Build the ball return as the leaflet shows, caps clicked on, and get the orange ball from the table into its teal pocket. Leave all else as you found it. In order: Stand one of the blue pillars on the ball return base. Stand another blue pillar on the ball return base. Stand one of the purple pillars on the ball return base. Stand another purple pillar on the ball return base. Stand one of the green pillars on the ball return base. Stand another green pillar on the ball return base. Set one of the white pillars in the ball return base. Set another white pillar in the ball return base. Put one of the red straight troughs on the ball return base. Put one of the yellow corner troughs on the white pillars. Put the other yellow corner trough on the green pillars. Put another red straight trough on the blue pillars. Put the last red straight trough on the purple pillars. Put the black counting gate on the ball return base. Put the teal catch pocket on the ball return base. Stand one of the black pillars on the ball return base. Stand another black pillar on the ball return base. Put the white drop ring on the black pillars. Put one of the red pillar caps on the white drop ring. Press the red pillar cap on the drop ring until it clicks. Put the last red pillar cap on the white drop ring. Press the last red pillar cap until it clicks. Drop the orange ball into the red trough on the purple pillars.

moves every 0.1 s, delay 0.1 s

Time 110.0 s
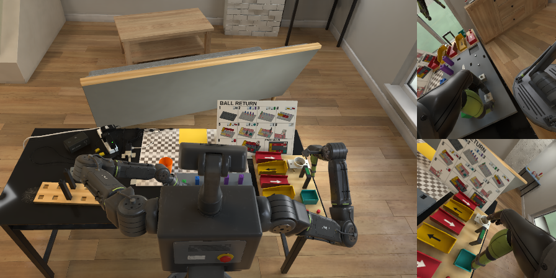C545 R620755471500600500495500600096t515488623i521606624m504606625r487607622l472604602e628749385 L486803441501599484400500494010t515472623i515437625m507455563r489457556l478458551e398723427

Lt500511501i500488500m500501507r500502507l500501504
L499500499t499510501m500500506r500501504l500501502
L498489499t499505501i499498500m500500507r500501506l501502505e499491501
L496476499t500495500i500505500r500501503
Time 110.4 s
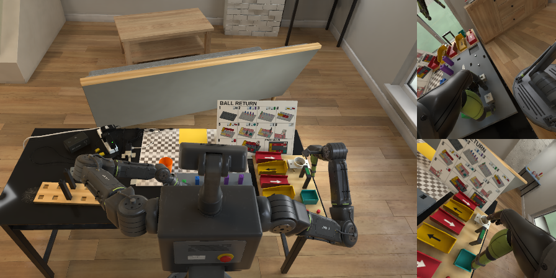C545 R620755471500600500495500600096t515488623i521606624m504606625r487607622l472604602e628749385 L486802441500599484400500494025t515481624i515424625m507457571r490459562l478460555e398723427

L488465501501495500500t501485498i501511499m500500499r501500500l501500501
L477461503501489500500t501482497i502515498m500500497r500500497l501499497
L461464505502481500500t500501500i500500501m500500501r500500501l500500501
L448469507502475500500t499508501i499495501l500500502
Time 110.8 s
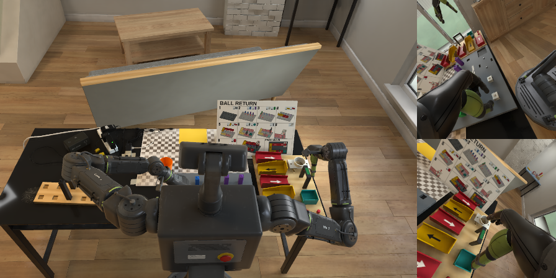C545 R620755471500600500495500600096t515488623i521606624m504606625r487607622l472604602e628748385 L480788443502599486401500483005t516467622i516437624m507457571r490460563l479460556e391715422

L442471508502472501500t499510502r500500502l500501502
L441471509502471502500r500500501l500500501
L441471510502470502500
L441472510502471502500
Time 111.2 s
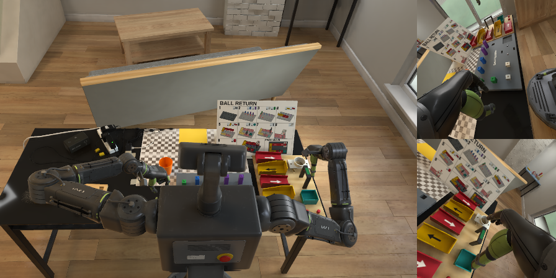C545 R620755471500600500495500600096t515488623i521606624m504606625r487607622l472604602e628748385 L458777447506599491414500449018t515477624i515430625m507457574r490460566l478461559e377708396

L442472509502471502500
L442472510502471503500
L442472510501471503500
L441472511501471503500
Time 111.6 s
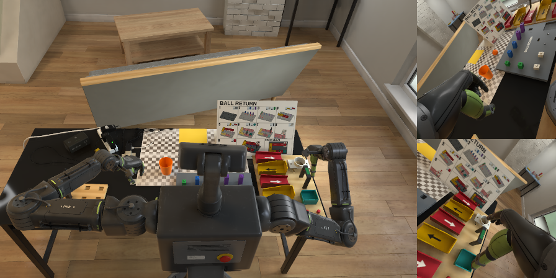C545 R620755471500600500495500600096t515488623i521606624m504606625r487607622l472604602e628748385 L430764452506600497449501414019t515477624i515430625m507457574r490460566l478461559e373707373

L442472510500471504500e503504480
L445474510500473504500e502505488
L453479509500476503500e502503495
L462487508500481502500e501501499
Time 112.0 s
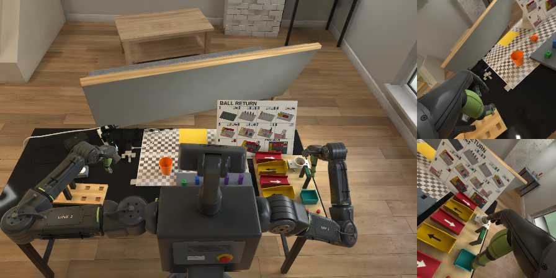C545 R620755471500600500495500600096t515488623i521606624m504606625r487607622l472604602e628749385 L406752457502600500489500401019t515477624i515430625m507457574r490460566l478461559e373708363

L475502506500488502500
L487513503500493502500
L495511501
L499504500
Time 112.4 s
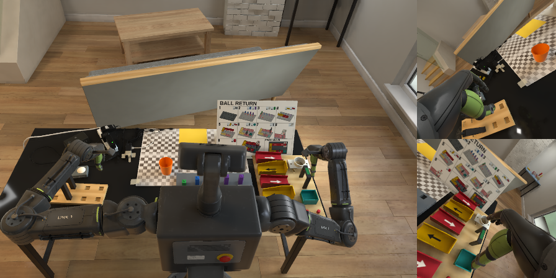C545 R620755471500600500495500600096t515488623i521606624m504606625r487607622l472604602e628749385 L396754459500600500506500400019t515477624i515430625m507457574r490460566l478461559e373708362

hold
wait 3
L501499500
L501500501
L501500501
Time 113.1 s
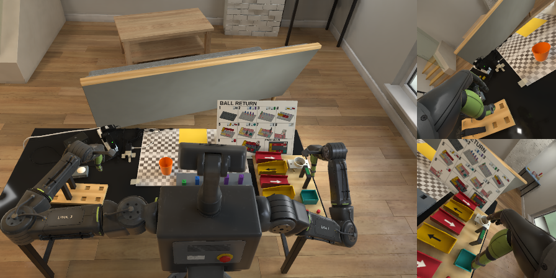C545 R620755471500600500495500600096t515488623i521606624m504606625r487607622l472604602e628749385 L396754459500600500506500400019t515477624i515430625m507457574r490460566l478461559e373708362

hold
hold
B499496500
B496484500
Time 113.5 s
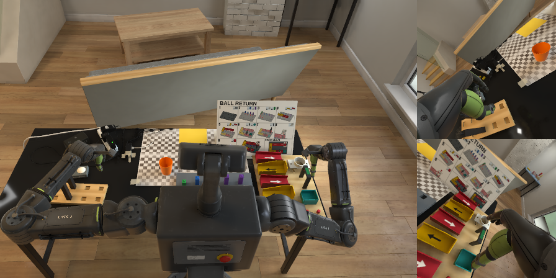C545 R620755471500600500495500600096t515488623i521606624m504606625r487607622l472604602e628749385 L396754459500600500506500400019t515477624i515430625m507457574r490460566l478461559e373708362

B492469500
B489458500
B489455500
B490459500
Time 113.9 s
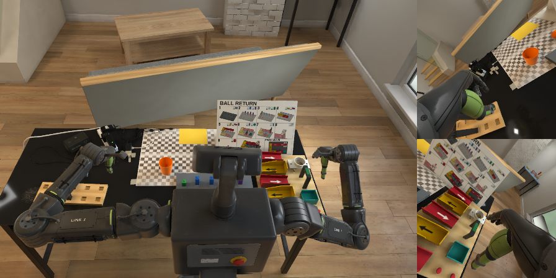C545 R634755468500600500495500600096t515488623i521606624m504606625r487607622l472604602e639749383 L410754456500600500506500400019t515477624i515430625m507457574r490460566l478461559e384708360

B493471500
B497487500
hold
hold
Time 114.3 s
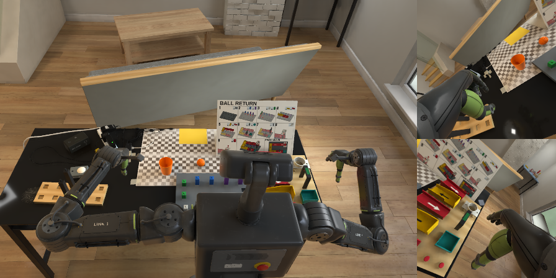C545 R645755465499600500495500600096t515488623i521606624m504606625r487607622l472604602e653748380 L422754454499600501506501400019t515477624i515430625m507457574r490460566l478461559e398708357

hold
hold
hold
hold
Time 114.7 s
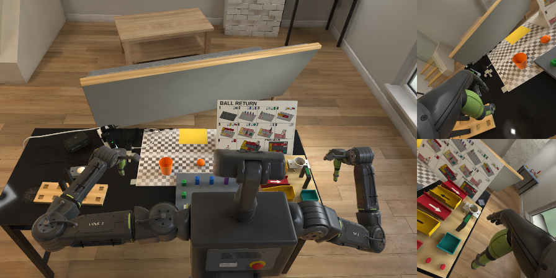C545 R644755466500600500495500600096t515488623i521606624m504606625r487607622l472604602e652748380 L420754455500600500506500400019t515477624i515430625m507457574r490460566l478461559e397708358

hold
hold
hold
Rr500499500
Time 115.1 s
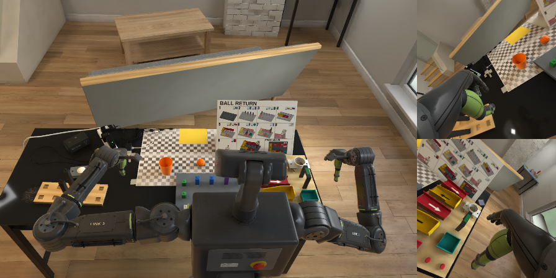C545 R644755466500600500495500600096t515488623i521606624m504606625r487607622l472604602e652749380 L420754455500600500506500400019t515477624i515430625m507457574r490460566l478461559e397708358

Ri501500500m501500500r500480501l501492504
Ri502500500m502500500r501448487l503463506
Ri502500500r502437457l507439486
Rr502457447l506445457
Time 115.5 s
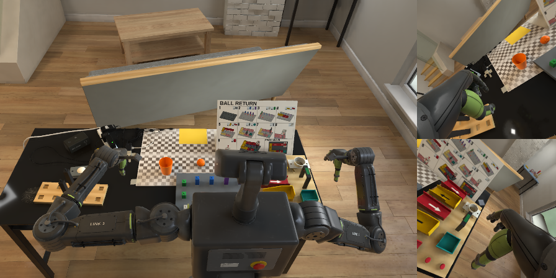C545 R644755466500600500495500600096t515488623i522605624m505606625r488568617l473580609e652749380 L420754455500600500506500400019t515477624i515430625m507457574r490460566l478461559e397708358

Rr502485460l504473453
Rr501499487l501496472
Rr500500498l500501493
R500498500500499500500t500505501i501492501m500494500r500500497l501501497
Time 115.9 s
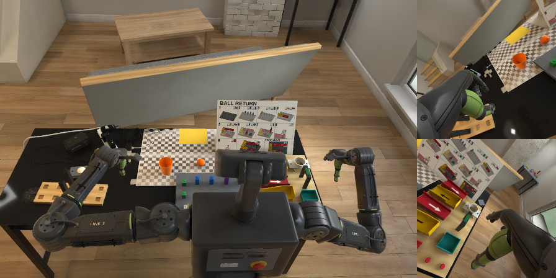C545 R644755466500600500495500600096t515488623i523606624m506606625r490540569l479539562e652749380 L420754454500600500506500400019t515477624i515430625m507457574r490460566l478461559e397708358

R498490499500496500500t500512501i501485501m500488500
R495483497500491500500t500512501i500486501m500488500
R492489495500484500500t500513500i500489500m500488500
R488500494500477501500t500511500i500496500m500489500
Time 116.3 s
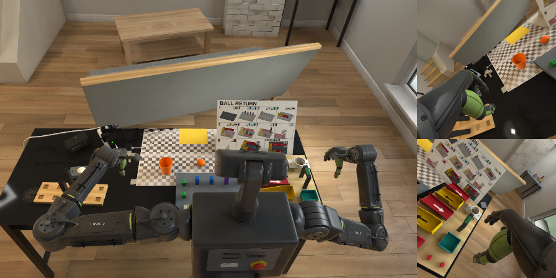C545 R642751465500600500485500599078t515500624i524591626m506595625r490540566l479539560e653746381 L420754455500600500506500400019t515477624i515430625m507457574r490460566l478461559e397708358

R486508493500473501500t500506500i500496500m500495500
R484511493500470501500t500501500i500501500m501500500
R484512492500469501500t500508500i500496500m500498500r500501499l500500499
R484512492500470500500t500502500i500498500m500497500r500501500l500499500
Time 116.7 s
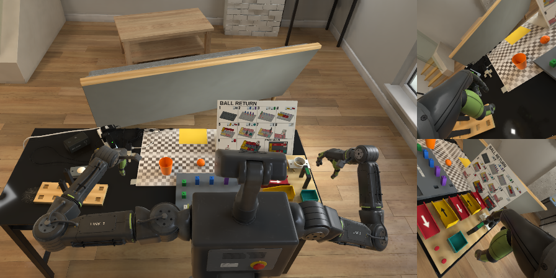C545 R636754462500600500447500585066t515507624i524587626m506588625r490540566l479539559e653747382 L420754454500600500506500400019t515477624i515430625m507457574r490460566l478461559e397708358

R484512492500470500500t500509500i500496500m500495500r500500499l500500499
R484511492500470501500t500498500i500500499m500499500r500500501l500500501
R484511493500470501500t500497500i500501500
R485512493500470501500i500501500e504490507
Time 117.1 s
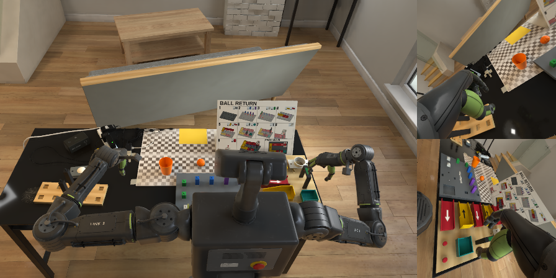C545 R629760459500600500415500553057t515512624i524584625m506584625r490540566l479539559e653746384 L420754454500600500506500400019t515477624i515430625m507457574r490460566l478461559e397708358

R485512492500470501500e506487507
R485511492500470500500r500500499e506485509
R484512492500470500500e502489513
R484511492500470501500e501489514
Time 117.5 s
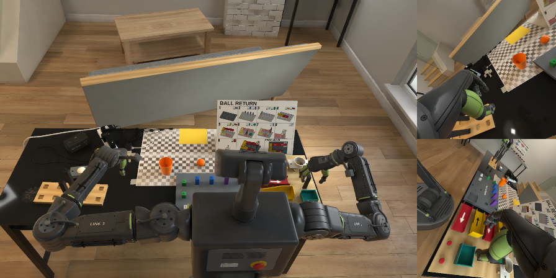C545 R622765456501600500401501510061t515509624i524585625m506585625r490540566l479539560e655741388 L420754454500600500506500400019t515477624i515430625m507457574r490460566l478461559e397708358

R484511493500471501500e502487515
R485512492500471501500e500489516
R485512492500470501500e496494518
R484512492500470501500e495495519
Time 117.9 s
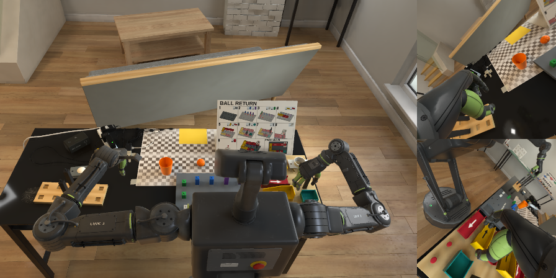C545 R616770453500600500404500472061t515509624i524585625m506585625r490540566l479539560e655737394 L420754455500600500506500400019t515477624i515430625m507457574r490460566l478461559e397708358

R484512492500470501500e495494519
R484511492500470500500e494493520
R484511492500470500500e492494521
R485512492500471501500e492494520
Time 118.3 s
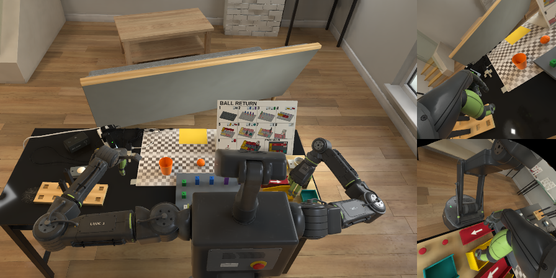C545 R608776450500600500430500428061t515509624i524585625m506585625r490540566l479539560e653734403 L420754455500600500506500400019t515477624i515430625m507457574r490460566l478461559e397708358

R485512492500470501500e491493520
R484512492500470500500e490492521
R484511492500471500500e489491522
R485512492500472500500e488493521
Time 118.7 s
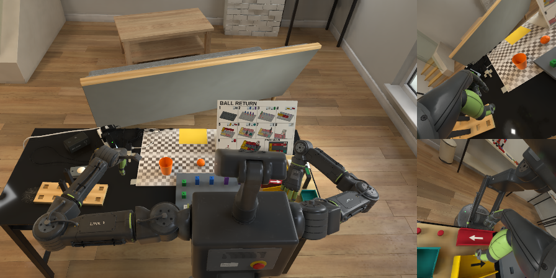C545 R601782447500600500469500405061t515509624i524585625m506585625r490540566l479539560e649731412 L420754455500600500506500400019t515477624i515430625m507457574r490460566l478461559e397708358

R488513493500476500500e489493518
R490516495500481500500e490496514
R494519496500487501500e491501510
R497520497500493501500e494504505
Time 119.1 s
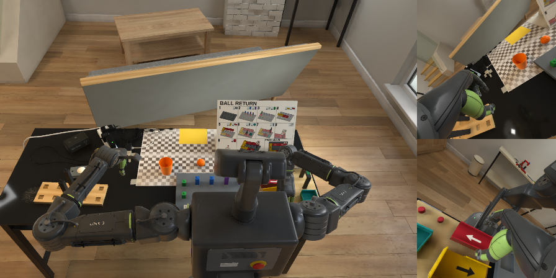C545 R595788444500600500502500400061t515509624i524585625m506585625r490540566l479539560e645728420 L420754455500600500506500400019t515477624i515430625m507457574r490460566l478461559e397708358

R499513499500497500500e496504503
Re499501501
hold
R501499499
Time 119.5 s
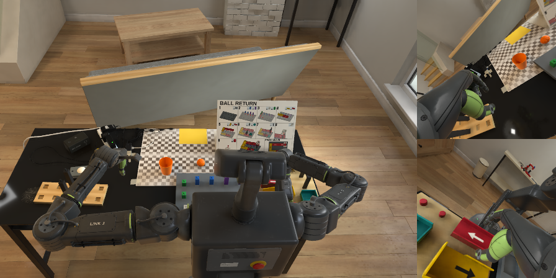C545 R595793444500600500506500400061t515509624i524585625m506585625r490540566l479539560e643730421 L420755455500600500506500400019t515477624i515430625m507457574r490460566l478461559e397708358

hold
hold
R501499499
hold
R501499499
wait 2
R500507497
R498514495500501500500
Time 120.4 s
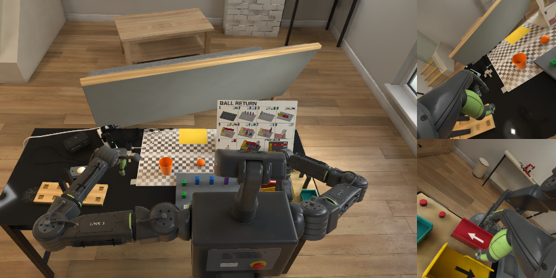C545 R595793444500600500506500400061t515509624i524585625m506585625r490540566l479539560e643729421 L420755455500600500506500400019t515477624i515430625m507457574r490460566l478461559e397708358

R499517496
R500515498t500505500i500495500m500495500
R500509499
Rt500505500i500495500m500495500
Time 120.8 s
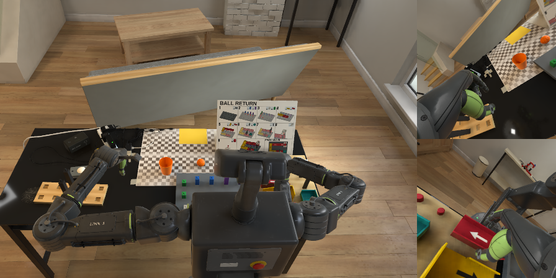C545 R594800443500600500505500400057t515511624i524582625m506583625r490540566l479539560e642732421 L420755455500600500506500400019t515477624i515430625m507457574r490460566l478461559e397708358

Rt500504500i500495500m500495500
Rt500504500i500495500m500495500
Rt500499500i500495500m500495500
Rt500511499m500496499r500500499l500500499
Rt501524495i499491498m500491497r500500497l500500497
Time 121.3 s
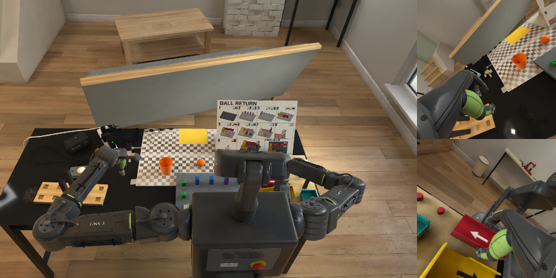C545 R594800443500600500505500400049t515512625i524577626m506577626r490540566l479539560e642733421 L420755455500600500506500400019t515477624i515430625m507457574r490460566l478461559e397708358

R501498500t503535491i498487497m500487495l501500497
R500490500t503532492i498486497r500500497
R496480500t503532492i499482497m499483495r500500497l501501498
R481476499l500500498
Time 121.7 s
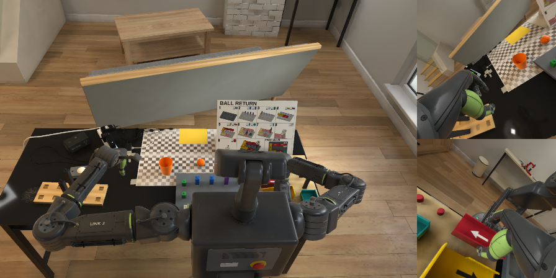C545 R594798443500600500505500400046t515516624i523577625m506577625r490540563l479539557e642732421 L420755455500600500506500400019t515477624i515430625m507457574r490460566l478461559e397708358

R464477499r500500497l500500498
R449483499i498483497r500500497l500500498e471497528
R440488499e462496533
R437490499r500501498l500501498e456501531
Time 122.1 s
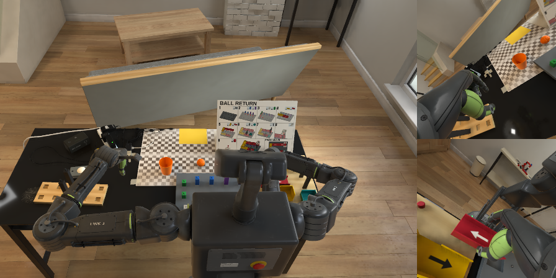C545 R577790443500600500505500400046t515516624i524577626m506577625r490540559l479540554e636731428 L420754455500600500506500400019t515477624i515430625m507457574r490460566l478461559e397708358

R437490499e451506527
R437490498e449505523
R438491498501499501500r499501498l500501498e446503520
R442494498e448503515
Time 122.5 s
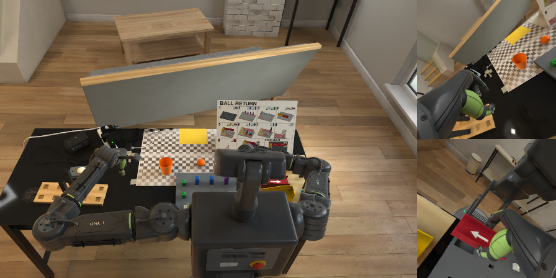C545 R549786443500600500505500400046t515516624i524577626m506577625r491541558l479541552e615732441 L420755455500600500506500400019t515477624i515430625m507457574r490460566l478461559e397708358

R449498498e452503510
R466507499m500484496r500502499
R483515499
R496514499
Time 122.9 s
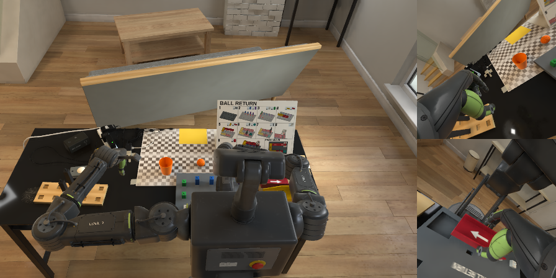C545 R530787443500600500506500400046t515516624i524577626m506577625r490542556l478541551e596734446 L420755455500600500506500400019t515477624i515430625m507457574r490460566l478461559e397708358

R501508499
hold
hold
hold
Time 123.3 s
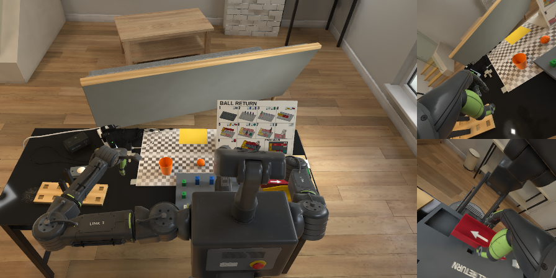C545 R530791443500600500506500400046t515516624i524577626m506577625r490543556l478541551e594736445 L420754455500600500506500400019t515477624i515430625m507457574r490460566l478461559e397708358

R499505499
R498510498499500500500
R498510497
R499506498
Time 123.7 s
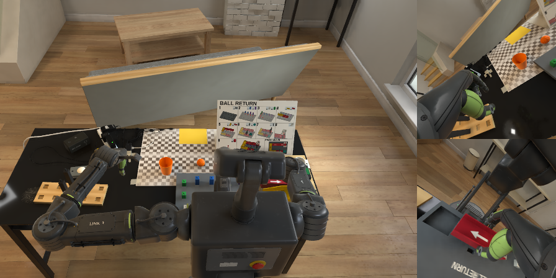C545 R529794443500600499506499400046t515516624i524577626m506577625r490543556l478541551e593737444 L420755455500600500506500400019t515477624i515430625m507457574r490460566l478461559e397708358

R501503499
R501502499
R501502499
R501502499
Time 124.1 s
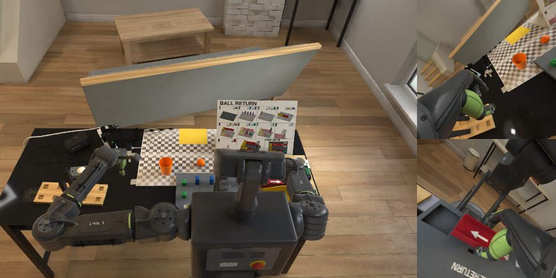C545 R528795442500600499506499400046t515516624i524577626m506577625r490543556l478541551e593738444 L420755455500600500506500400019t515477624i515430625m507457574r490460566l478461559e397708358

R501502499
R501503499
R501503500
R501503500
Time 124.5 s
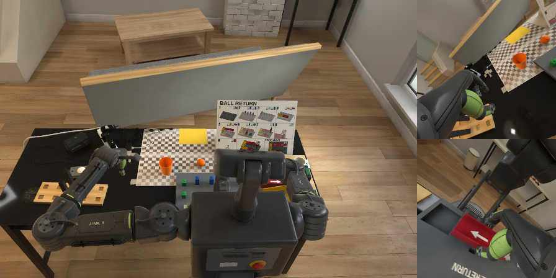C545 R528797442500600499506499400046t515516624i524577626m506577625r490543556l478541551e593739444 L420755455500600500506500400019t515477624i515430625m507457574r490460566l478461559e397708358

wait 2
Rt501525495i499487498m500488497
Rt500509499i500496499m500496499
Rt500499500i500501500m500501500
Rt500497500i500503500m500503500
Rt500495500i500505500m500505500
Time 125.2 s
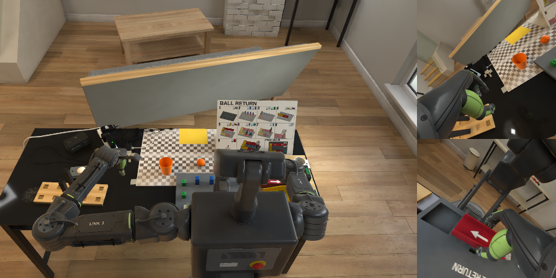C545 R528797442500600499506499400048t515515624i524578625m506578626r490543556l478541551e592739444 L420755455500600500506500400019t515477624i515430625m507457574r490460566l478461559e397708358

Rt500492500i500508500m500508500r500498504l500500503
Rt500495500i500506500m500506500l500499503
Ri500502500m500502500r500498507l501498506
R500497499t500501500r500500504l500499503
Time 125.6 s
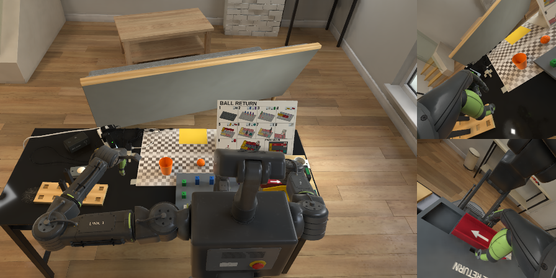C545 R528798443500600499506499400063t515508624i524586626m506586626r490541558l478541553e592739444 L420755455500600500506500400019t515477624i515430625m507457574r490460566l478461559e397708358

R500487499r500500503
R502475500r500500502l500500502
R512470503r500500502
R524470507r500500502e522483504
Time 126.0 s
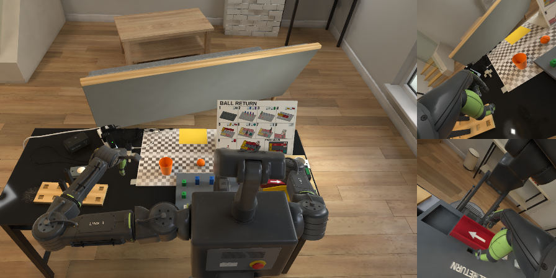C545 R528793442500600499506499400061t515509624i524585626m506585626r490541563l478540556e593738444 L420755455500600500506500400019t515477624i515430625m507457574r490460566l478461559e397708358

R540481512r500500502l500500502e533484501
R553492517e542486496
R559498518r500499501l501500501e544484493
R560498518e541483491
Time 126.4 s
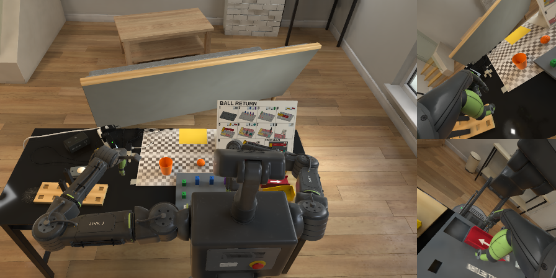C545 R544785447500600500506500400061t515509624i524585626m506585626r490541566l478540559e607731444 L420755455500600500506500400019t515477624i515430625m507457574r490460566l478461559e397708358

R559498519500500500500l501499500e538487488
R558499518e535485487
R558499518e531481488
R556499517e526485488
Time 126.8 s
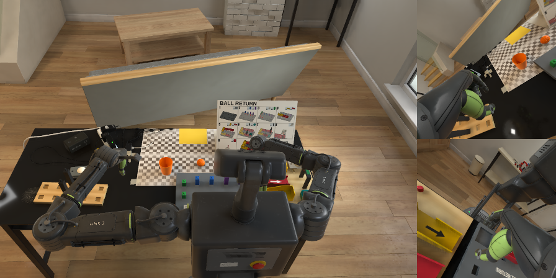C545 R570784455499600500506500400061t515509624i524585626m506585626r490540566l479539559e624724439 L420755455500600500506500400019t515477624i515430625m507457574r490460566l478461559e397708358

R547502515
R537507511
R522514506
R511517503
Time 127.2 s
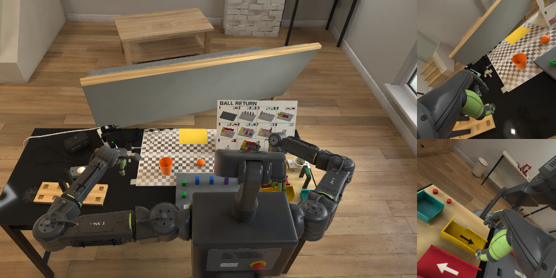C545 R590786462499600500506500400061t515509624i524585626m506585626r490540566l479539559e633721434 L420754455500600500506500400019t515477624i515430625m507457574r490460566l478461559e397708358

R503512500
R501503499501500500500
R500499499
hold
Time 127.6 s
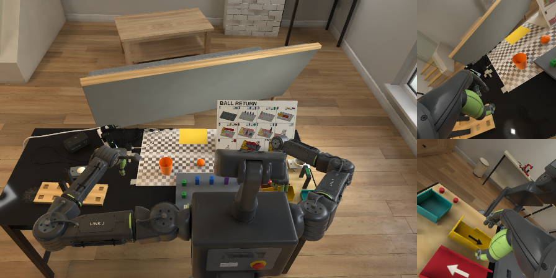C545 R593791462500600500506500400061t515509624i524585626m506585626r490540566l479539559e633723433 L420755455500600500506500400019t515477624i515430625m507457574r490460566l478461559e397708358

R500501499
R501509500
R501519500
R501522499
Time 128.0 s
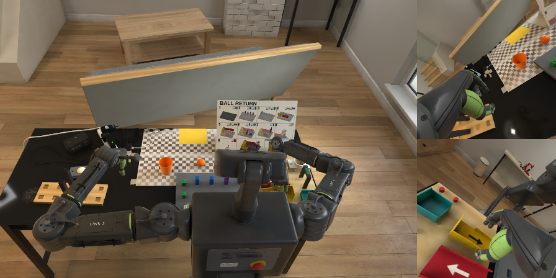C545 R593793463500600500506500400061t515509624i524585626m506585626r490540566l479539559e633724433 L420755455500600500506500400019t515477624i515430625m507457574r490460566l478461559e397708358

R501519499t500505500i500496500m500495500
R501511499
Ri500496500m500495500
Rt500504500i500495500m500495500
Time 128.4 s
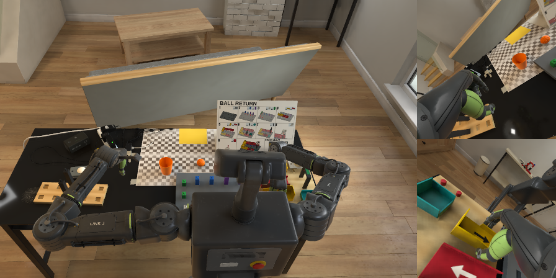C545 R593801463500600500506500400055t515512624i524582626m506581626r490540566l479539559e631727434 L420755455500600500506500400019t515477624i515430625m507457574r490460566l478461559e397708358

Rt499504500i500495500m500494500
Ri500495500m500499500
Rt500504500i500498500m500497499
Rt501517498i499493499m500492498r500501498l500501498
